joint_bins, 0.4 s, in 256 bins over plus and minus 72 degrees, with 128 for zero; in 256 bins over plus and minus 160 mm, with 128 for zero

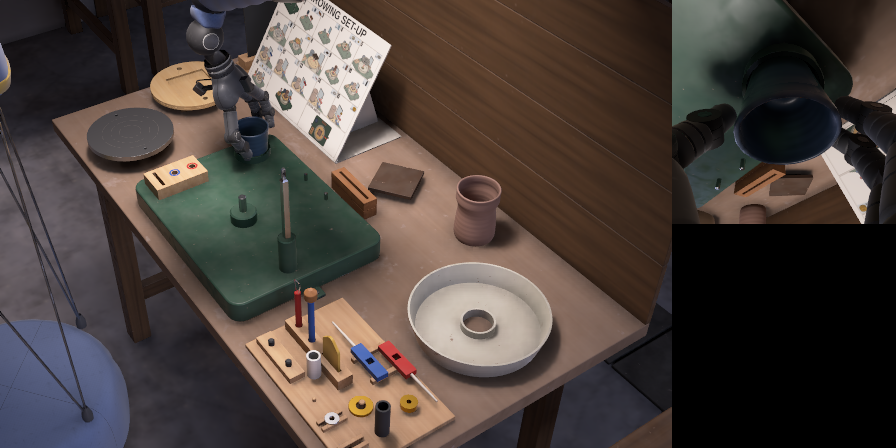R joints 89 34 -123 119 -70 -34 137, 635 -219 863, 28 -18 -94, 77 63 10, 86, tips 0 -55 176, 15 55 178, -15 51 178. Torso joints 843. Base. Camera -169 -1779 2106, 41 63 -65, 84 -55 0

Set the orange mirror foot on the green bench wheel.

128 128 128 128 128 128 128 161 128 128 128 128 128 128 128 128 128 128 128 128 128
